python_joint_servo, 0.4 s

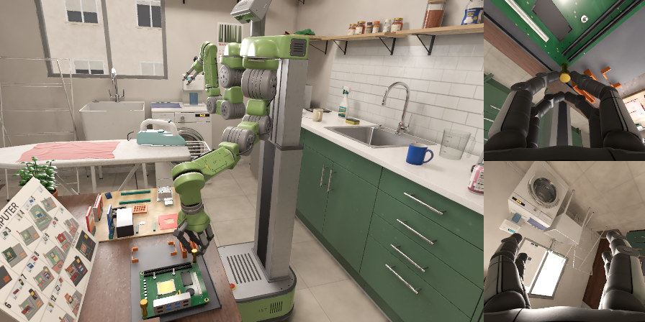R joints 72 -2 79 92 108 162 -12, 222 -631 1254, 24 -75 -62, 74 56 -39, 126, tips 18 -74 147, 18 74 147, -18 74 147, -18 -74 147. L joints 49 1 71 20 46 -127 136, 372 521 823, -11 -14 -98, 76 -65 1, 13, tips 19 15 147, 18 -14 146, -18 -6 144, -18 7 144. Torso joints 700. Base. Camera 474 1273 1381, -28 -90 -34, -96 28 4
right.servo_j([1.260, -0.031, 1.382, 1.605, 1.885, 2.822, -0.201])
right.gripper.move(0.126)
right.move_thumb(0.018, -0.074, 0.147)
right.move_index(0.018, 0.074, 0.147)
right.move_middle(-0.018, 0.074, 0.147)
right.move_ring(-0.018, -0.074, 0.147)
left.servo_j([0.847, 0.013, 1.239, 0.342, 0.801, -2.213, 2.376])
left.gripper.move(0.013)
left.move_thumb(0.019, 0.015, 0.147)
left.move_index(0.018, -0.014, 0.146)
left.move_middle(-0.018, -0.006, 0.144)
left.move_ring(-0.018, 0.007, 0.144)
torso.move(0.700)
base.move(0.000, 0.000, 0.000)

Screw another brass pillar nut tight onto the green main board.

right.servo_j([1.263, -0.032, 1.383, 1.605, 1.887, 2.823, -0.202])
left.servo_j([0.797, -0.012, 1.134, 0.546, 0.676, -2.250, 1.500])
left.gripper.move(0.000)
left.move_thumb(0.019, 0.004, 0.143)
left.move_index(0.018, -0.001, 0.141)
left.move_middle(-0.018, 0.000, 0.141)
left.move_ring(-0.018, 0.002, 0.141)
